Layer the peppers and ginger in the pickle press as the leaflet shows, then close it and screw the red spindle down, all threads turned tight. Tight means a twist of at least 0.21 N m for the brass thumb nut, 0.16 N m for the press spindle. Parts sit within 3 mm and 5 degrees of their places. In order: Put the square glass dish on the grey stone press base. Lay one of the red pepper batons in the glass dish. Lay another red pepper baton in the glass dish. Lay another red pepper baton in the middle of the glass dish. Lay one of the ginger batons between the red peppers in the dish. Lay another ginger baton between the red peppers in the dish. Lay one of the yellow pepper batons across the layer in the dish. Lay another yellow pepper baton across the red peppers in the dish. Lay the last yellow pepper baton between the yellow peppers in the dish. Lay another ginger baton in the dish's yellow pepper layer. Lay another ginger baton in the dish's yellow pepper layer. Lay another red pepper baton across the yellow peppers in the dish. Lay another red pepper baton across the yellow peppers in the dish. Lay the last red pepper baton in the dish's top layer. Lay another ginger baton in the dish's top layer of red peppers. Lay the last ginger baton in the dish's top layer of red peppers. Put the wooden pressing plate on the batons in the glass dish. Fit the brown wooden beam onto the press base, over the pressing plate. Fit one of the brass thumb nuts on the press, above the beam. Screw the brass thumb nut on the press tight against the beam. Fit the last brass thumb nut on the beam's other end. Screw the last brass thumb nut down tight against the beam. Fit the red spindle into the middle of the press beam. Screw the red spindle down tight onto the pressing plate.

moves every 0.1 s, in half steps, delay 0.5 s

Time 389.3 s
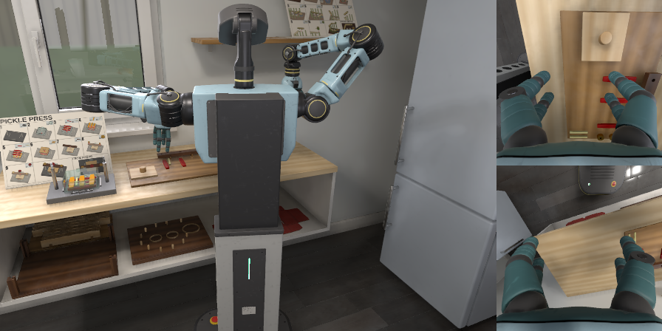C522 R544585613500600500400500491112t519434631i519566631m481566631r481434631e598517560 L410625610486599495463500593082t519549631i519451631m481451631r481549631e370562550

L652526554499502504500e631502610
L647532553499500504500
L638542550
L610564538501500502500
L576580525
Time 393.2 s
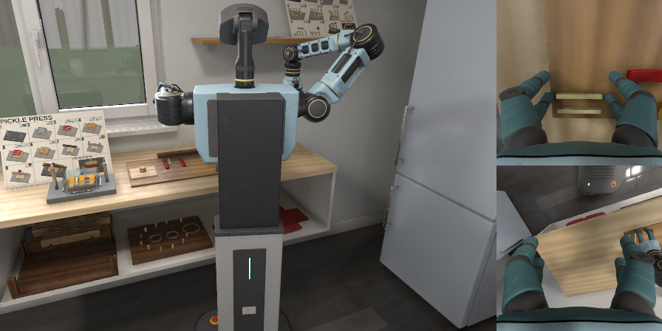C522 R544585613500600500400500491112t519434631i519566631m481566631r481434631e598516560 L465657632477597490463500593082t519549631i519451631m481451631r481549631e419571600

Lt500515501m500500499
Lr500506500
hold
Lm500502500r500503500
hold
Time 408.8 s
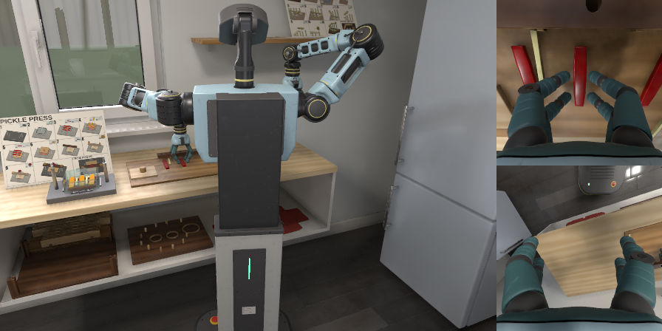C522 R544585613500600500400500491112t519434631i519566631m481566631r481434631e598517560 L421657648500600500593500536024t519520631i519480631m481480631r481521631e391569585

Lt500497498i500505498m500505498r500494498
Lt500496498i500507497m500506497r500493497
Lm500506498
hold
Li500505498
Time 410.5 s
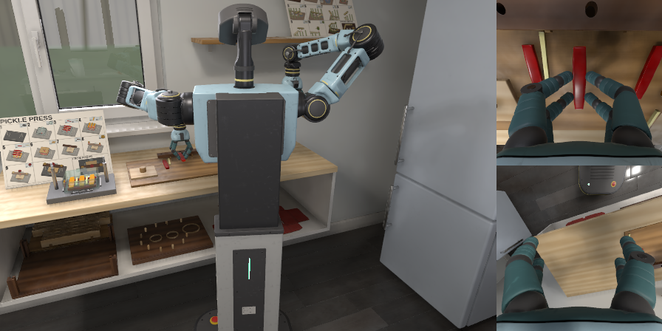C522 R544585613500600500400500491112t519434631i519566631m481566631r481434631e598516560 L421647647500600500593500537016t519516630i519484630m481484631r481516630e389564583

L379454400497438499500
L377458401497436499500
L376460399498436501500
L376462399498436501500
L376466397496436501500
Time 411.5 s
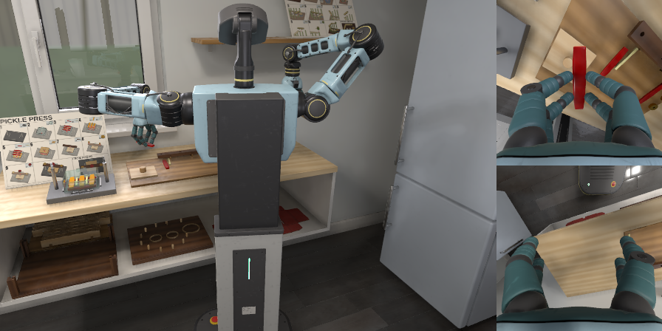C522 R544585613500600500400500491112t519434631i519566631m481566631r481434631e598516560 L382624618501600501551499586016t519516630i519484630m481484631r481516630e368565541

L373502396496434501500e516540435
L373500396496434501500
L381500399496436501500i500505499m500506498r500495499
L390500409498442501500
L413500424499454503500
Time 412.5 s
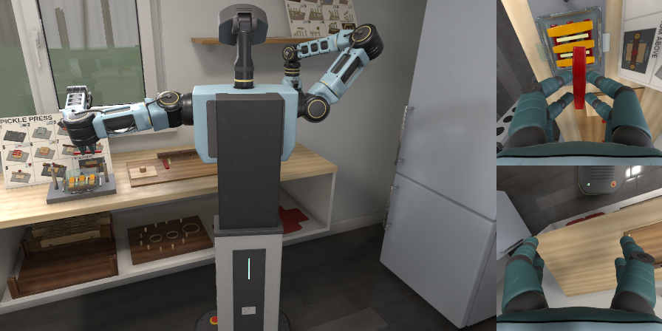C522 R544585613500600500400500491112t519434631i519566631m481566631r481434631e598517560 L337622581501600501472500596017t519516630i519483631m481484631r481516631e372578514

hold
hold
hold
hold
hold
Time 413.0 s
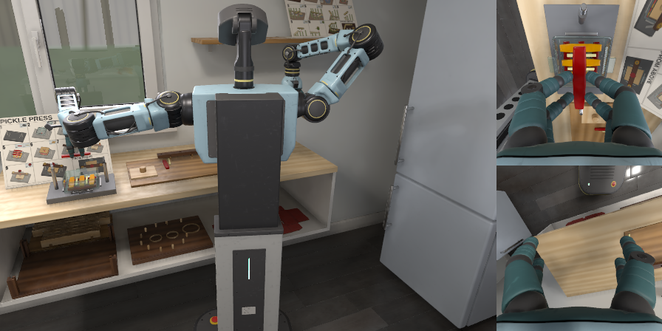C522 R544585613500600500400500491112t519434631i519566631m481566631r481434631e598517560 L332622577500600500463500593017t519516630i519484631m481484631r481516631e372578513

L506496498
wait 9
L501508497e501508502
L501522497
L502548499
L502572499
L504594499e503510497
L503604497e503510497
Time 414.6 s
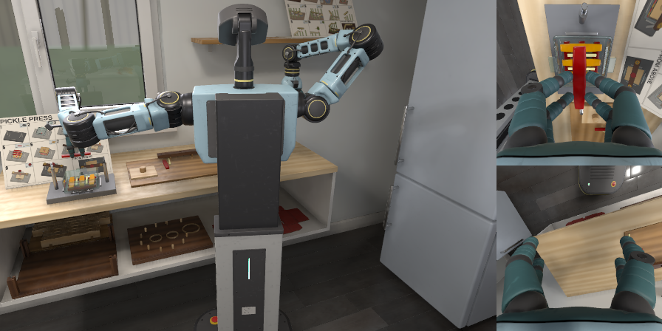C522 R544585613500600500400500491112t519434631i519566631m481566631r481434631e598517560 L332621577500600500464500593017t519516630i519484631m481484631r481516631e372579513

L503598497e501508502
L503584497e501506502
L503562497e499506504
L503544497t500498500i500504499m500504499r500496499
L501526497t500499500i500501500m500502500r500499500
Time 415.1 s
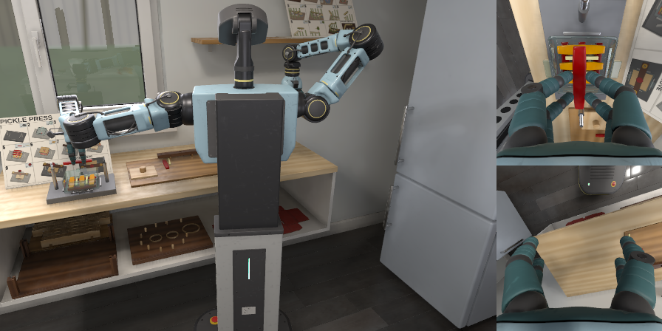C522 R544585613500600500400500491112t519434631i519566631m481566631r481434631e598517560 L332631578500600500464500593017t519516630i519484631m481484631r481516631e372580513

Lt500501500i500499500m500499500r500501500
Lt500502500i500498500m500498500r500502500
hold
hold
Li500499500m500499500r500501500
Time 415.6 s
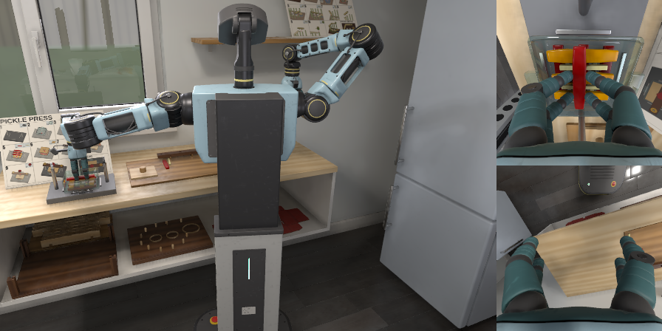C522 R544585613500600500400500491112t519434631i519566631m481566631r481434631e598516560 L332647577500600500464500593017t519516631i519484631m481484631r481516631e373581513

Lt500501500m500498500r500501500
L503498497i500499500r500501500
L505496496495500498500t500501500r500501500
L504494494488498496500i500499500
L507492489478498491500
L507490485468498488500e480462553
L509490482461500486500e478452567
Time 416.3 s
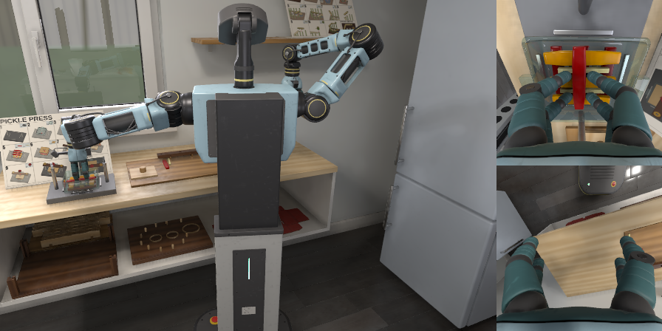C522 R544585613500600500400500491112t519434631i519566631m481566631r481434631e598516560 L332649578500600500464500593022t519519631i519481631m481481631r481519631e373581514

L508490480459500485500e480450577
L509490484463500485500
L509492489471500489500
hold
L504496494490500497500
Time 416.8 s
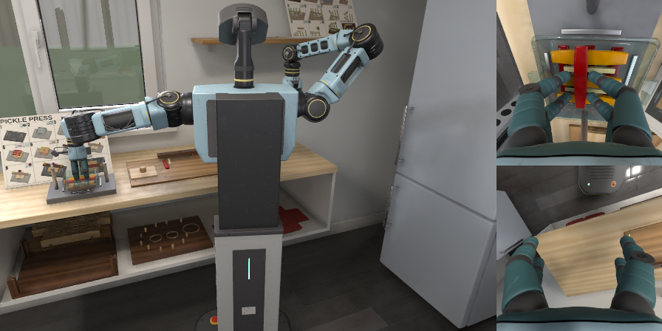C522 R544585613500600500400500491112t519434631i519566631m481566631r481434631e598516560 L333648576505599489463512592023t519520631i519480631m481480631r481520631e371578518

L500496500490500497500
L498498505485500494500
L495496510481500494500
L496498514481500494500
L498496511485500494500
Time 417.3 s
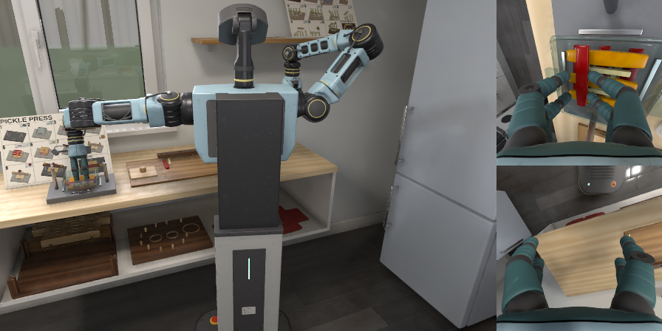C522 R544585613500600500400500491112t519434631i519566631m481566631r481434631e598517560 L334647573512594469465533588024t519520631i519480631m481480631r481520631e368571529

hold
hold
Lt500495500i500505500m500505500r500495500
hold
Li500505500
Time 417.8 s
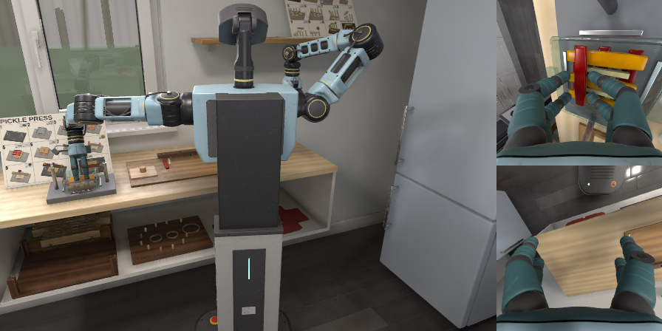C522 R544585613500600500400500491112t519434631i519566631m481566631r481434631e598516560 L333646574516590460466543584024t519520631i519480631m481480631r481520631e368569538

Lt500497500i500505499m500505499r500495499
L504500499t500501500i500501500m500501500r500499500
L506500492t500499500
L509502484498500501500t500500501
L510500480497500499500t500499500
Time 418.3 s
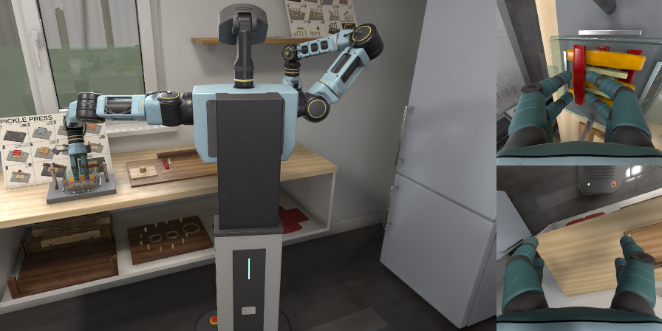C522 R544585613500600500400500491112t519434631i519566631m481566631r481434631e598517560 L333646575517589458467546583015t519515631i519484631m481484631r481516631e369569543

L510500480
L507498485
hold
hold
hold
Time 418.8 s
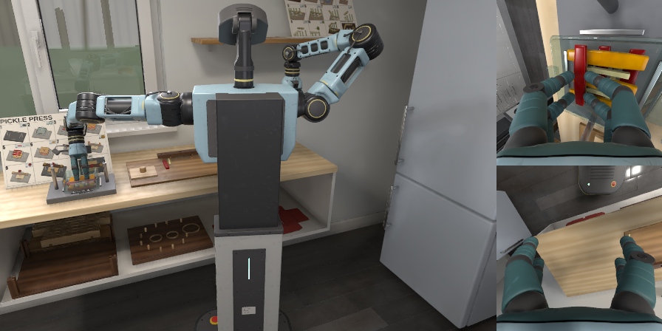C522 R544585613500600500400500491112t519434631i519566631m481566631r481434631e598517560 L333647574517589457467546582013t519515631i519486631m481486631r481514631e368569542

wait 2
L501490502
L499480504503500503500
L498470511518500509500
L494466515534500514500
L494462519549500519500
L492458520558500522500
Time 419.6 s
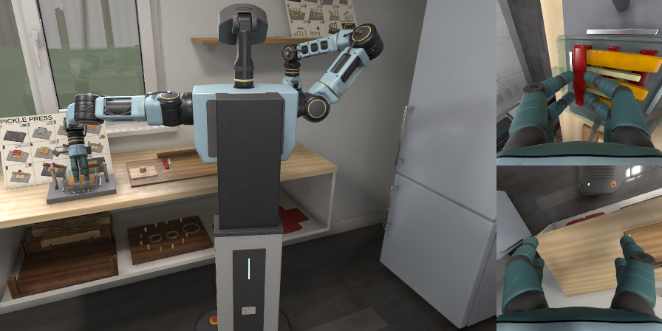C522 R544585613500600500400500491112t519434631i519566631m481566631r481434631e598517560 L334647572518588457467547582012t519514631i519485631m481485631r481514631e368570539

L494446519558500522500
L493430517554500522500t500506500i500494500m500494500r500506500
L496414512537500515500t500507500
L498406507522500509500
L501416502r500503500
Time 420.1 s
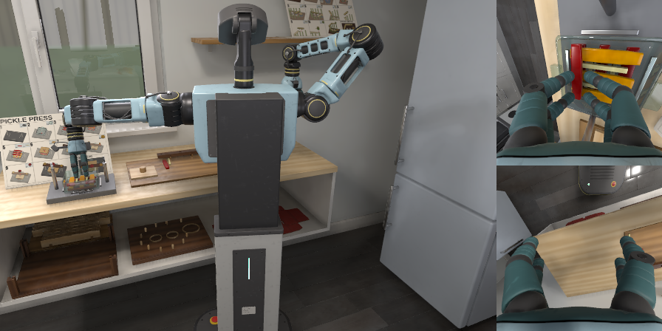C522 R544585613500600500400500491112t519434631i519566631m481566631r481434631e598517560 L333642575511595472465530589012t519514631i519485631m481485631r481514631e369572526

L502436499
L504460499
hold
hold
hold
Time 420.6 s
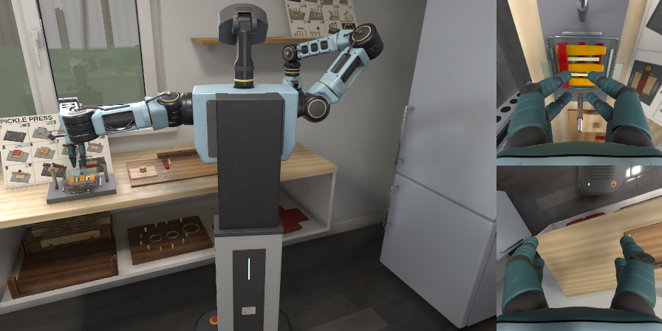C522 R544585613500600500400500491112t519434631i519566631m481566631r481434631e598516560 L332628578500600500463500593024t519520631i519480631m481480631r481520631e372576513

hold
L501498497
hold
hold
hold
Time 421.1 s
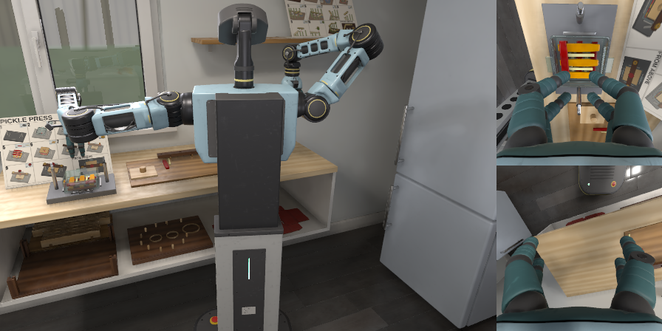C522 R544585613500600500400500491112t519434631i519566631m481566631r481434631e598516560 L332622579500600500463500593025t519521631i519480631m481480631r481521631e372575513

hold
L512498504500504500500
L526498514500508500500
L553498531500518500500
L578498549500528500500
L602498564500538500500
L617498576500544500500
L628498583500548500500
L631498586501550497500
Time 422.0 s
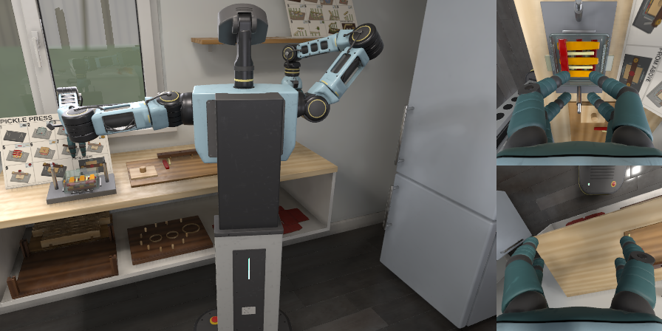C522 R544585613500600500400500491112t519434631i519566631m481566631r481434631e598516560 L334622580500600500466500594025t519521631i519480631m481480631r481521631e371575514

L633498585501550497500
L633498585501550497500
L635500585501550497500
L635502585501552497500
L636508587501552497500
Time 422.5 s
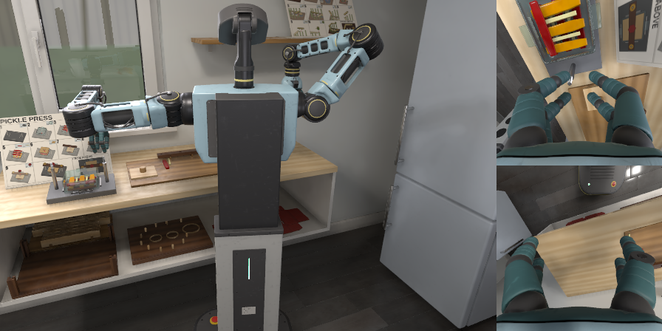C522 R544585613500600500400500491112t519434631i519566631m481566631r481434631e598516560 L355622595499600500493500600025t519521631i519480631m481479631r481521631e370572520

Re502500499 L634514587502550499500e509470611
L634518587502550499500e518466619
L633520585502550499500
L630520584502550499500
L632520584502550499500
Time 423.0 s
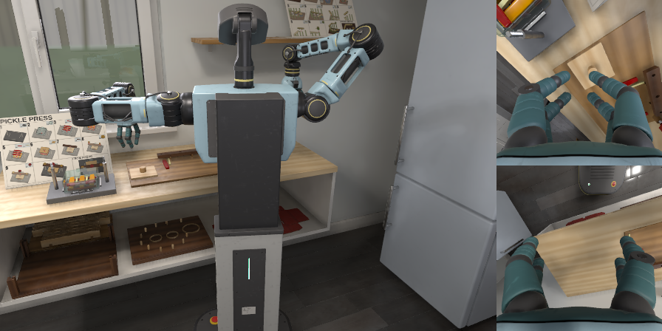C522 R544585613500600500400500491112t519434631i519566631m481566631r481434631e598516560 L377622609500600500522501598025t519521631i519480631m481479631r481521631e368568532

L631522586502550499500
L633522585501550497500
L633522585501550497500
L633522585501550497500
L634522587504550499500
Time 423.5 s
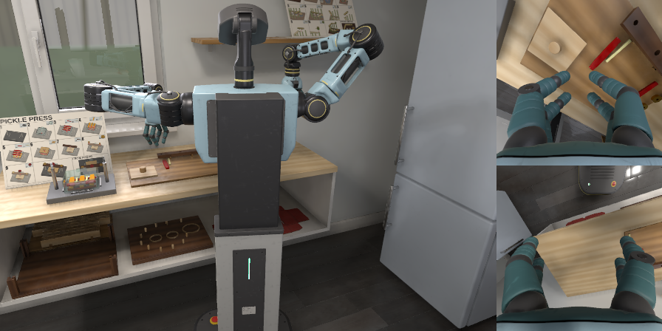C522 R544585613500600500400500491112t519434631i519566631m481566631r481434631e598517560 L401626626499600499552501585025t519521631i519479631m481479631r481521631e371562554

L633524585504550499500
L627534581504548499500e615518594
L616546574504544499500
L589568556504534499500
L560582539504522499500
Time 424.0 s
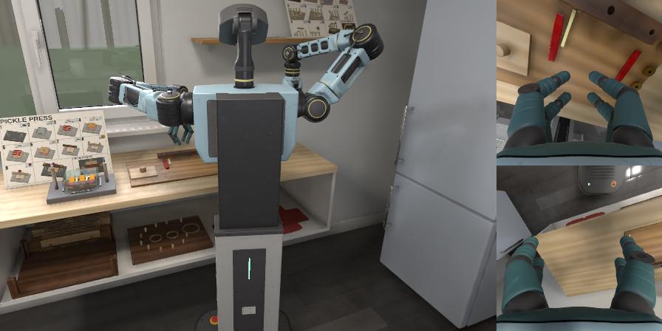C522 R544585613500600500400500491112t519434631i519566631m481566631r481434631e598517560 L428631644500600498579501562025t519521631i519479631m481479631r481521631e387561581

L532580521504512499500
L513564508
L505540502
hold
hold
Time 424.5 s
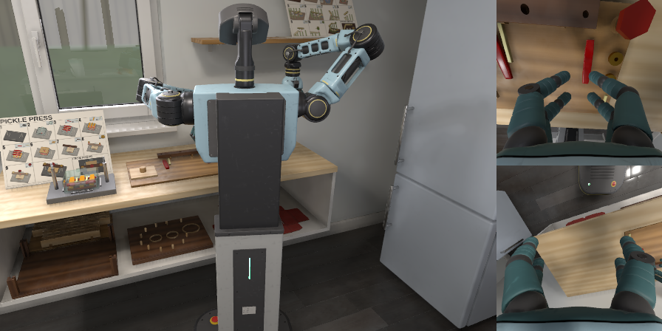C522 R544585613500600500400500491112t519434631i519566631m481566631r481434631e598516560 L447639657500600499592501540025t519521631i519479631m481479631r481521631e404565594

L499502498
hold
hold
hold
hold
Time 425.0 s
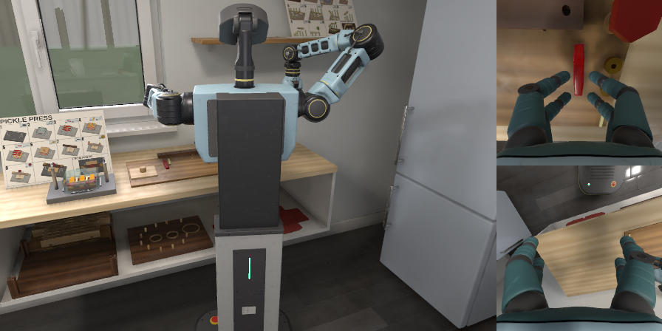C522 R544585613500600500400500491112t519434631i519566631m481566631r481434631e598516560 L450649659500600500593500537025t519521631i519479631m481479631r481521631e410571597

L497500497
L495500498
hold
hold
hold
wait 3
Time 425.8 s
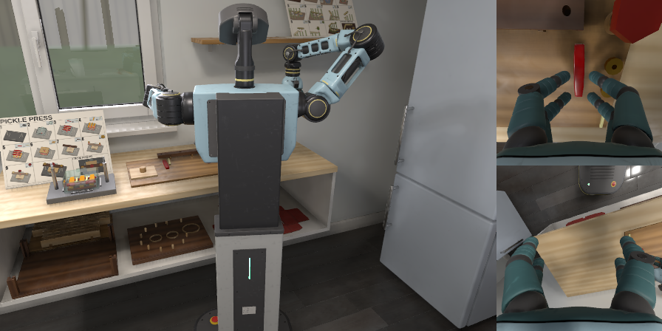C522 R544585613500600500400500491112t519434631i519566631m481566631r481434631e598516560 L449649659500600500593500537025t519521631i519479631m481479631r481521631e409571597

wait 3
L501508496
L501518496500502500500
L501532496
L501542497
L499542498
L499538498
L499524498501500502500
hold
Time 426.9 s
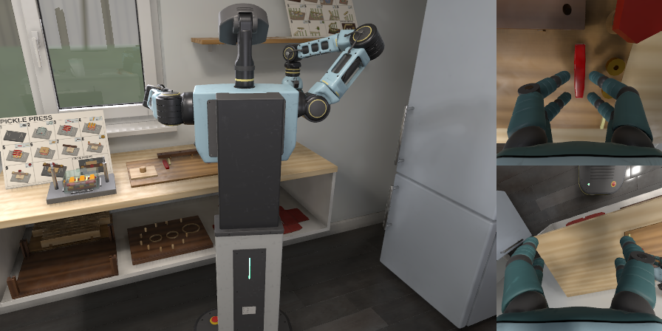C522 R544585613500600500400500491112t519434631i519566631m481566631r481434631e598516560 L449651658500600500593500536025t519521631i519479631m481479631r481521631e410572597

hold
Lt500495500i500505500m500505500r500495500
hold
Lt500495500
Lt500498499i500503499m500503499r500496499
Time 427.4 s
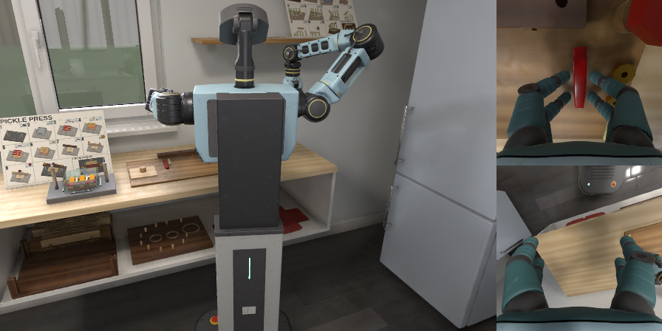C522 R544585613500600500400500491112t519434631i519566631m481566631r481434631e598516560 L449658659500600500593500536025t519521631i519479631m481479631r481521631e411576597

Lt500496499i500506498m500506498r500493498
hold
Lt500496499i500507498m500506498r500493498
hold
hold
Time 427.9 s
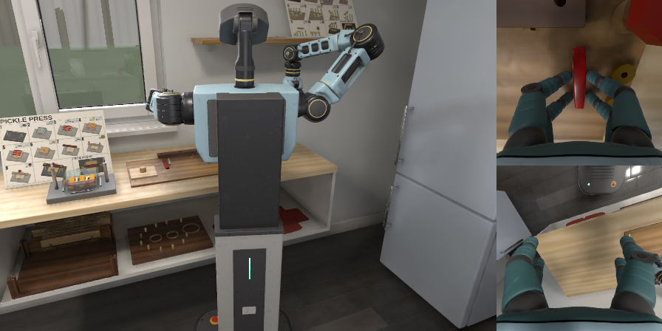C522 R544585613500600500400500491112t519434631i519566631m481566631r481434631e598516560 L449658659500600500593500536017t519517631i519483631m481484631r481517631e412576597

L499486496
L499470496
L499438498
L496410495
L483392487500494500500
L464388474500486500500
L431406454500474500500
L401428434497464499500
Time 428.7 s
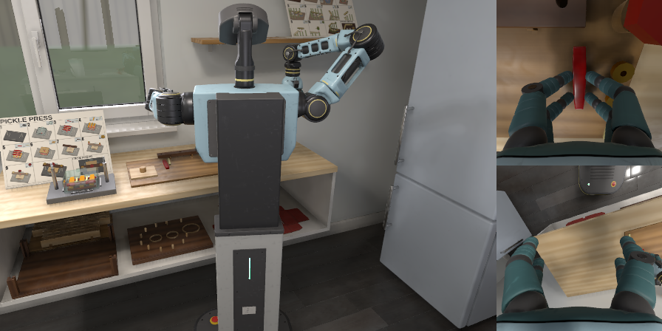C522 R544585613500600500400500491112t519434631i519566631m481566631r481434631e598516560 L449656658499600500593500536016t519516631i519484631m481484631r481516631e411575597

L378450417497454499500e391466417
L368462410497450499500
L366468406497448499500
L366470404498448501500
L366470404498448501500
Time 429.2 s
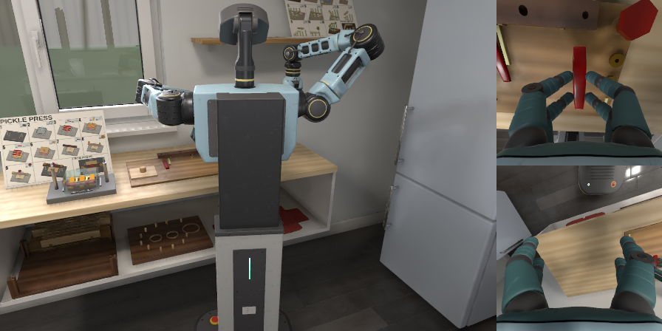C522 R544585613500600500400500491112t519434631i519566631m481566631r481434631e598516560 L444637655499600501590500543016t519516631i519484631m481484631r481516631e403566594

L364470407498448501500
L364472405496448501500
L364472407496446499500
L364472405496446501500
L364472405498446501500
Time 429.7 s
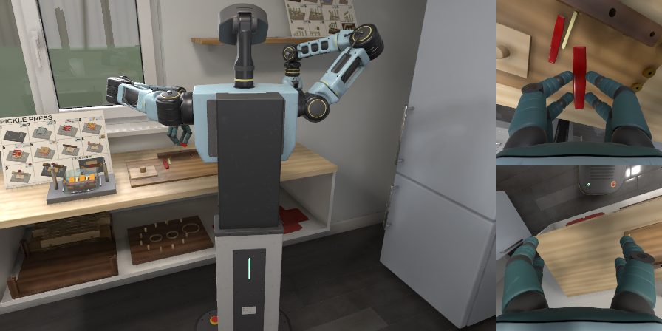C522 R544585613500600500400500491112t519434631i519566631m481566631r481434631e598517560 L417629637500600501570499572016t519516631i519484631m481484631r481516631e379561571

L364476405498448501500
L364480405498448501500
L364486405498446501500
L364492405498446501500e505532405
L361496404498446501500e509534416
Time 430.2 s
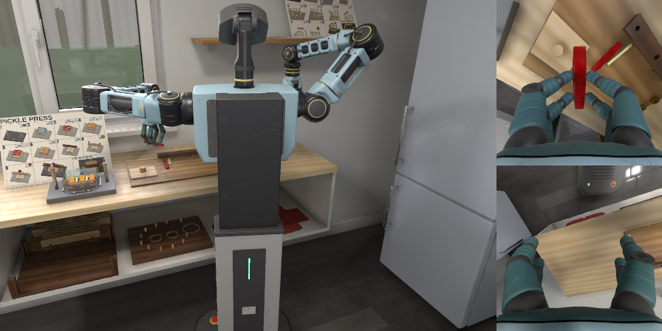C522 R544585613500600500400500491112t519434631i519566631m481566631r481434631e598516560 L394625622500600501545499589016t519516631i519484631m481484631r481516631e370564551

L361500404498446501500
L363500403498446501500
L363502403496446501500
L369500408497450503500
L380498414499454503500e508514474
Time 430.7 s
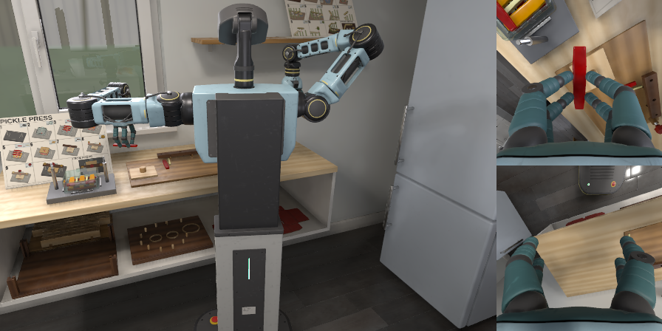C522 R544585613500600500400500491112t519434631i519566631m481566631r481434631e598517560 L365621603501600501509499600016t519516631i519484631m481484631r481516631e369570526

L405500431499462503500
L432498449499472503500
L460500469
L482498483499492503500
hold
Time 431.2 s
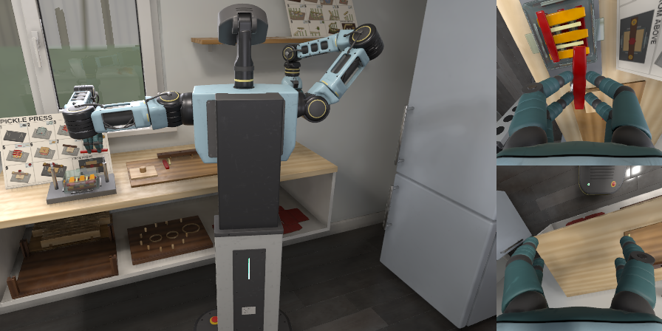C522 R544585613500600500400500491112t519434631i519566631m481566631r481434631e598517560 L340622586501600500476500597016t519516631i519484631m481484631r481516631e371574516

hold
hold
hold
hold
hold
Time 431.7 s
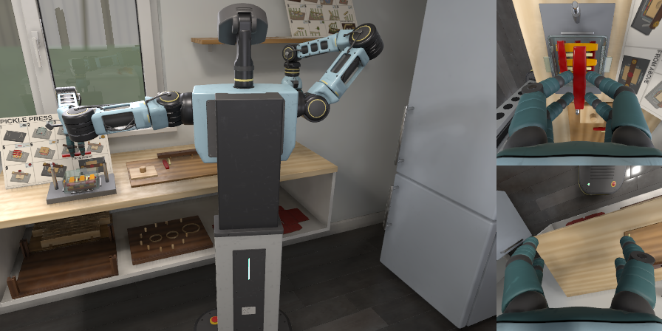C522 R544585613500600500400500491112t519434631i519566631m481566631r481434631e598516560 L331622580500600500464500593016t519516631i519484631m481484631r481516631e371575515

L504498499
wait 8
L504508499
L504522499
L504546499
L502570499
L502592499
L503604497
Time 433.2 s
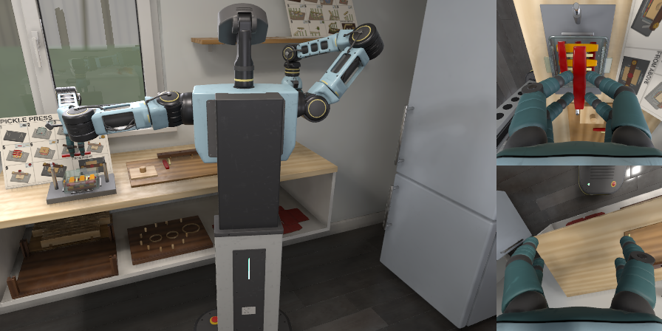C522 R544585613500600500400500491112t519434631i519566631m481566631r481434631e598516560 L331622580500600500464500593016t519516631i519484631m481484631r481516631e371575515

L503598497e499506504
L503584497e501510504
L503562497e498506507
L501544497i500505499m500504499r500496499e499500504
L501526497t500499500i500502500m500501500r500499500e501502502
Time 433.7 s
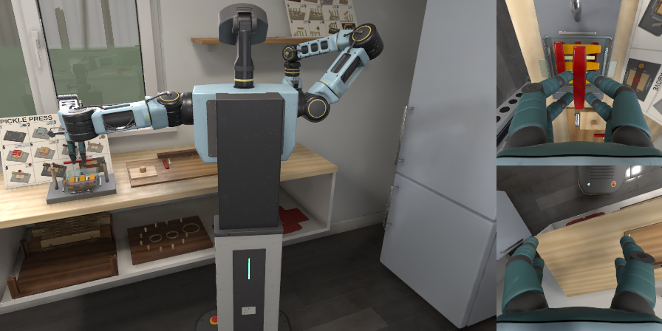C522 R544585613500600500400500491112t519434631i519566631m481566631r481434631e598516560 L331633580500600499464501593016t519516631i519484631m481484631r481516631e371574515

L501512497t500501500i500499500m500499500r500501500e502504499
Lt500503500i500497500m500497500r500503500
hold
hold
Lt500501500
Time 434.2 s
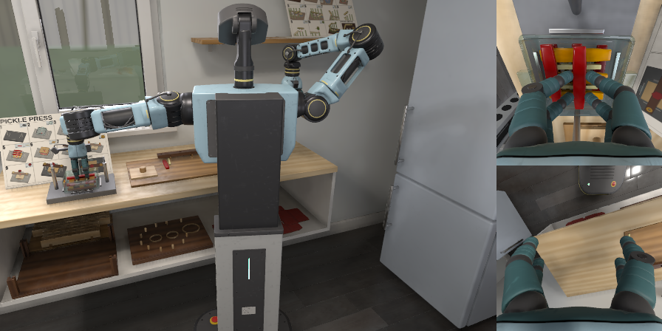C522 R544585613500600500400500491112t519434631i519566631m481566631r481434631e598517560 L331647580500600499464501593016t519516631i519484631m481484631r481517631e371575517

Lm500499500
L502498499502500499500
L503496501507500502500
L501494504512498504500
L498492507522498509500
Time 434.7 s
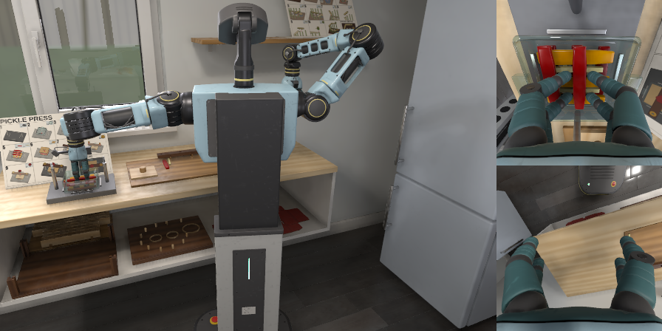C522 R544585613500600500400500491112t519434631i519566631m481566631r481434631e598516560 L331648580500600500464500593023t519520631i519481631m481481631r481520631e371576516

L498492511532500512500
L496490514539500516500
L494490515542500517500
L496490512537500515500
L497492510529500511500
L500494506519500506500
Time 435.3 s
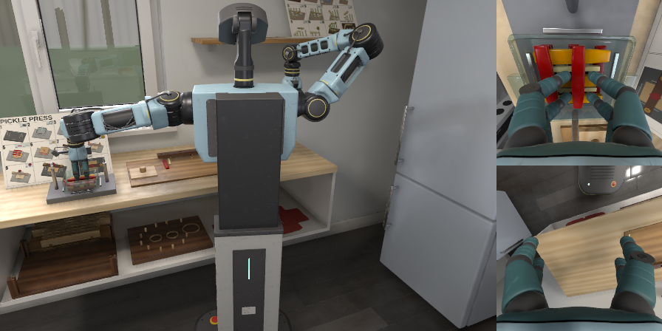C522 R544585613500600500400500491112t519434631i519566631m481566631r481434631e598516560 L331648581497600509463491593023t519520631i519480631m481480631r481520631e372577512

hold
L502498495512500504500
L505498490515500506500
L507498483520500508500
L507496483520500508500
